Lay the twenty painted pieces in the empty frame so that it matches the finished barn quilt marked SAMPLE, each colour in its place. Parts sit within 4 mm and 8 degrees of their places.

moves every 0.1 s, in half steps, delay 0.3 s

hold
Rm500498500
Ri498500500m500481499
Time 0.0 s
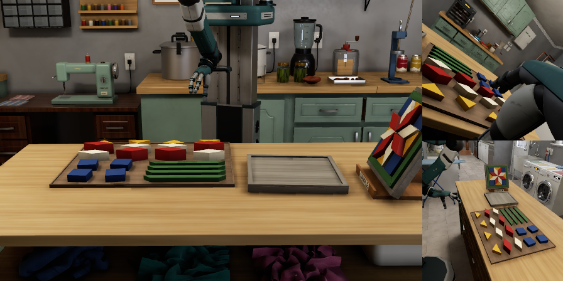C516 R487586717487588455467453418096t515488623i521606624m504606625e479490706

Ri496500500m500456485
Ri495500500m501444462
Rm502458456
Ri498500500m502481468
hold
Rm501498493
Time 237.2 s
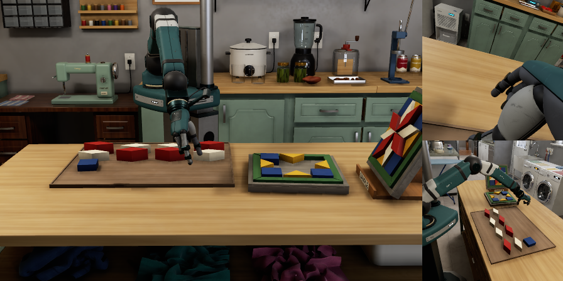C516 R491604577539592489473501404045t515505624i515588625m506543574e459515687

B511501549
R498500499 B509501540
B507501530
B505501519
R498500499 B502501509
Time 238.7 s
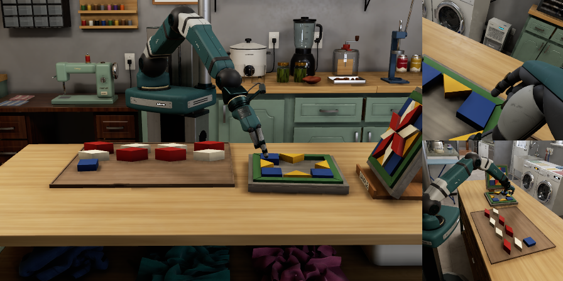C516 R535601588539592500501500400045t515505624i515588625m506543574e473511685

R371498526493494519500
R371500527495496519500
R369500527496496522500
R370500525496496522500
R368500524498498523500
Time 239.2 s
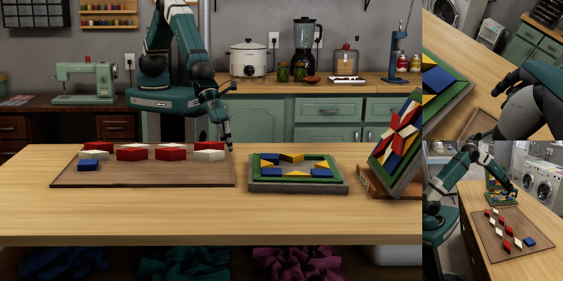C516 R504599593525597495506494400045t515505624i515588625m506543574e460498691

R366500524499498521500
R365500525499500521500
R367498526499500521500
R366500524501500522500
R366500524503500522500
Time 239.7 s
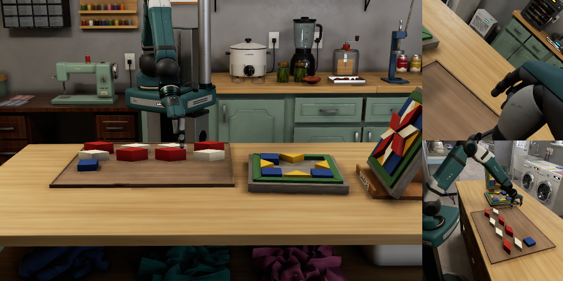C516 R469599600506600493510492401045t515505624i515588625m506543574e447490698

R364500523503500522500
R365502525503502520500
R370508523503502520500
R377518521504502518500
R393534519505502517500
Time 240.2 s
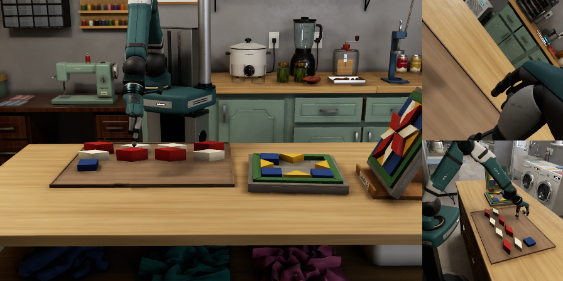C516 R434599607487599493511495401045t515505624i515588625m506543574e436487702

R412546515504502512500
R436542511503502510500
R461530507
R482514504
hold
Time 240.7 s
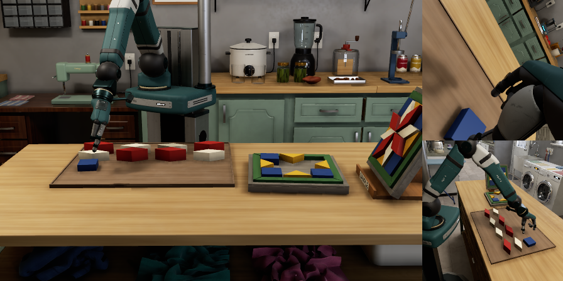C516 R406607612473596497510499401045t515505624i515588625m506543574e427490698

R496500501
R497500501
hold
hold
R500510500
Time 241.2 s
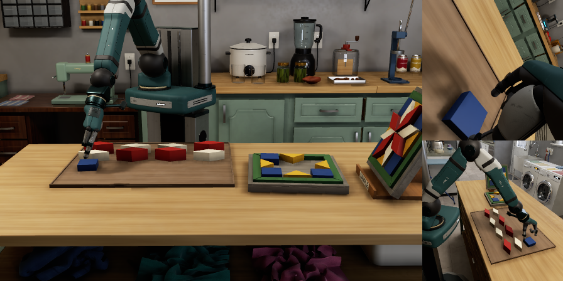C516 R402610612472596497510500400045t515505624i515588625m506543574e426491697

R500522500
R498534499
R497538501
R499528502
R500516500500498500500
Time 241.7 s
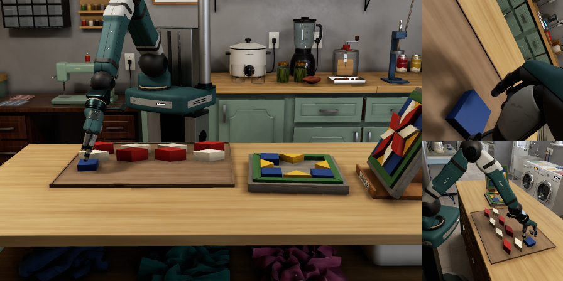C516 R402614612472596497510500400045t515505624i515588625m506543574e425494694

R500506500
hold
R500500500500500500500
hold
Rt500505500i500495500
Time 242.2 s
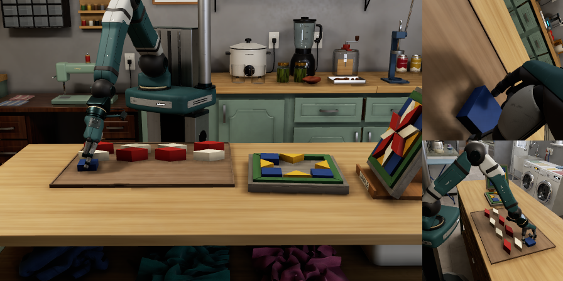C516 R402619612471596497510500401045t515505624i515588625m506543574e424496692

hold
Rt500505500
Rt500505500i500495500
Rt500504500i500495500
Rt500504500i500495500
Rt500501500i500498500
Rt500502500i500497500m500500498
Rt500503500m500500497
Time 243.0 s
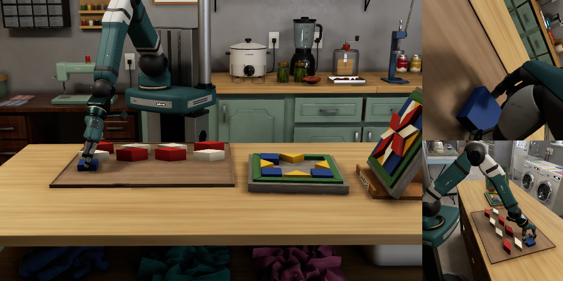C516 R402619612471596497510500401036t515512624i515581626m506543574e424496692

Rm500500497
Rt501504500i500497500m500500497
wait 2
R502500501497492508500
R503502503496480518500
R504502506493466531500
R506504506488456545500
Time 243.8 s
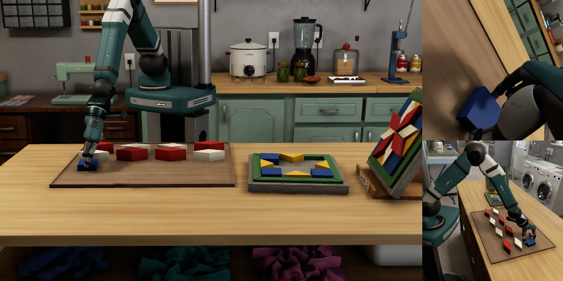C516 R402619612471596497510500401035t515512624i515581626m506544570e424496692

R506506506483458547500
R504506506483466541500
R503504503488480528500
R502500501495492513500
R500494500501500498500
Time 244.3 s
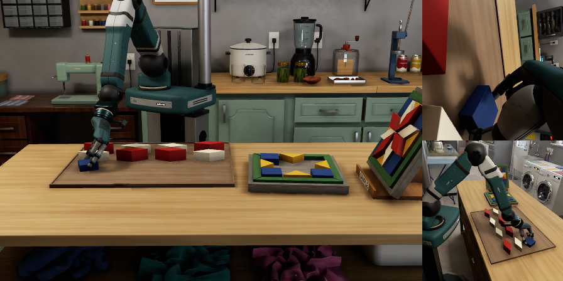C516 R403619613445579473543499410035t515512624i515581626m506544570e426497690

R500486500506506489500t499503500i501496500m500500499
R503470499507508486500
R511456498507508488500
R540450500503498491500
R570452500501488496500
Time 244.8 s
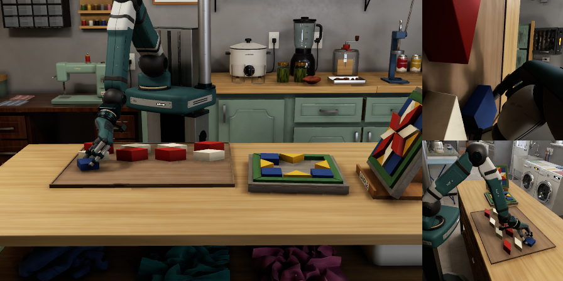C516 R403618613442575469547500412035t515512624i515581626m506544569e426496691

R600466500503480499500
R621480500500474500500
R632492501500472500500
R633500502500472500500
R636500501501472498500
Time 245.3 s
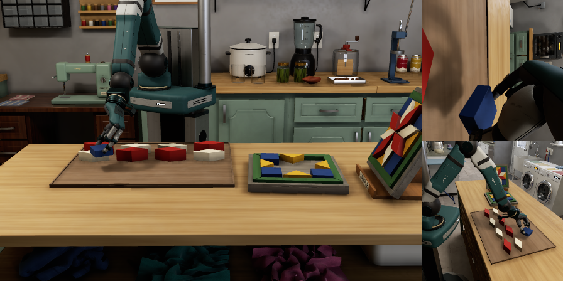C516 R420606613449580468554500416035t515512624i516580626m506544569e436488701

R638500501501472498500
R638500501500472500500
R640502500500472500500
R640502500500472500500
R638500501501474498500
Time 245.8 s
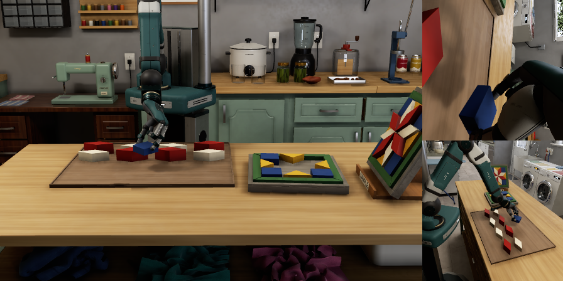C516 R456605613459580456574501432035t515512624i516580626m506544569e448487701

R637500503499474497500
R639502504498474499500
R640502502500476500500
R640500502501476498500
R640500502501478498500
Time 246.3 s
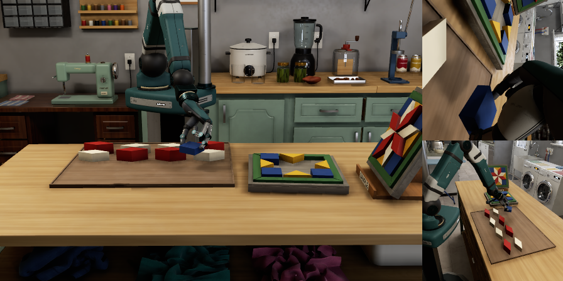C516 R488605612470580448587501450035t515512624i516580626m506544569e458490700

R637500503500478500500t501504500i499497500
R637500503498480499500
R638500501499480497500
R638500501501482498500
R637502503500482500500
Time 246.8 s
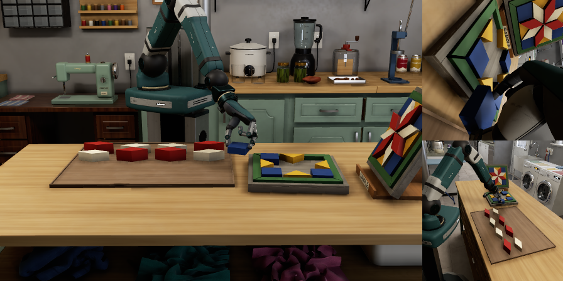C516 R528606612482580443596501472035t515512624i515581626m506544569e475499698

R635502504498484499500
R626502503499486497500
R607506503499488497500
R584510503498490499500
R552514502
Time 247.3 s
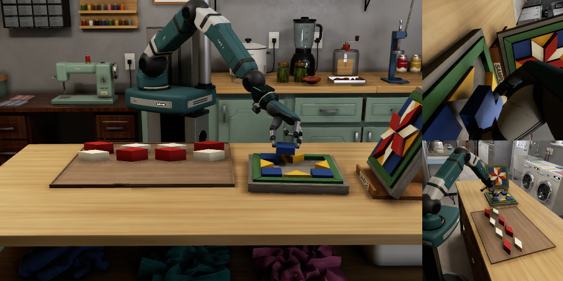C516 R564606612491580441599501487035t515512625i515581626m506544569e490513696

R526514503
hold
hold
R500500500500500500500
R500500500t499503500
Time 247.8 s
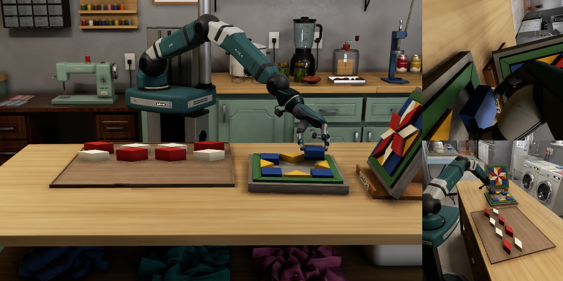C516 R579608612495580440600501493035t515512625i515581626m506544569e496522696

hold
hold
R500500500496498499500
hold
R499504502496498499500
R499510502
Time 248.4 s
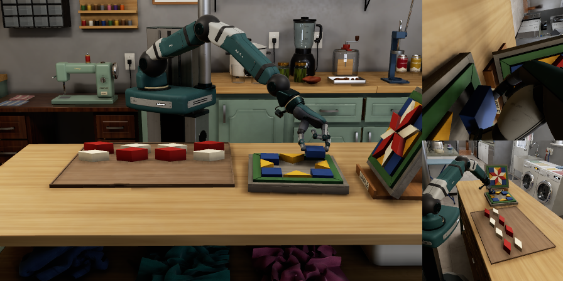C516 R579609613495580440600501493035t515512625i515581626m506544569e496522696

R500518500
R500524500
R501522503
R503516503
R505508504
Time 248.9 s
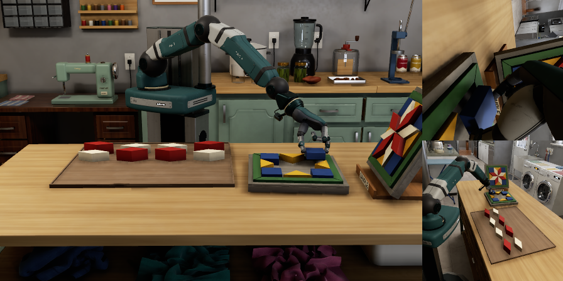C516 R580612612497578438600500494035t515512625i515581626m506544569e497524695

R505502504500498500500
R503500503
hold
hold
Rt500503500i501498500
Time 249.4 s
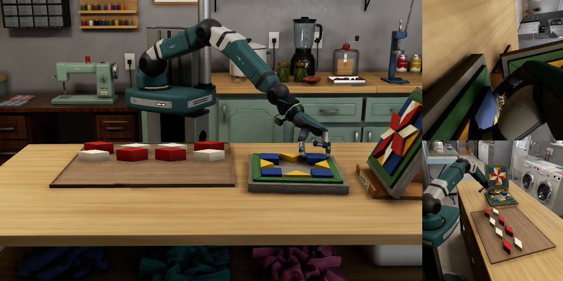C516 R581615613497578438600500495035t515512625i515580626m506544569e498525695

R499500502t500501500i500499500
Rt500499500i500501500
R500498500t500497500i500503500
R500492500t500495500i500506500
R500484500t500494500i500507500m500500503
R500480500t500497500m500500504
R500478500m500500504
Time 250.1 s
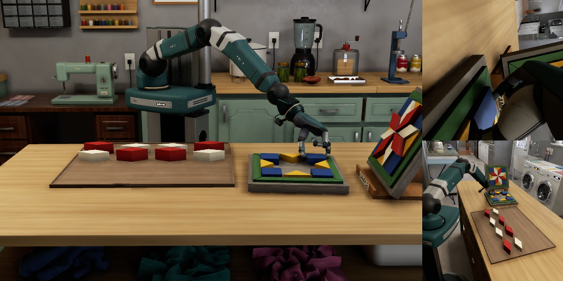C516 R581615613497578438600500495037t515510625i515582626m506544569e498525695

R500480500t501500500i501500500m500500503
R499484502
R497490501
hold
R501500498
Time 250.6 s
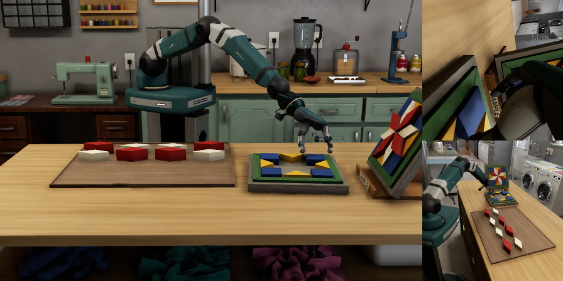C516 R581610613497578438600500495045t515506625i515588626m506543573e497522696

hold
R500500500
R496500501t500504500i500497500
R480498503503504499500t500500499i500501500
R459498506505508498500t500502500i500499500m500500498
